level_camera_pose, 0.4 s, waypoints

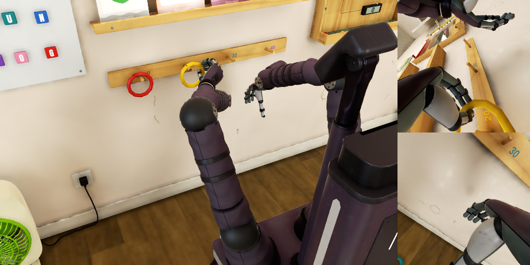R 244 844 1338, 0 100 0, -41 0 91, 114, tips 15 -24 137, 21 109 141, 4 109 141, -13 110 136, -28 111 118. L 12 653 1338, -42 5 91, -87 28 -41, 11, tips 15 -27 140, 21 -52 141, 4 -53 141, -13 -47 136, -27 -49 121. Camera 1442, -1 59 81, 100 1 0
R561711584500600500459500591114t500500500i500500500m500500500r500500500l500500500 L503663584458505591413528459011t500500500i500500500m500500500r500500500l500500500

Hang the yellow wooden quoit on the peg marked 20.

L497666596458505591413528459000t501481495i499510496m500508496
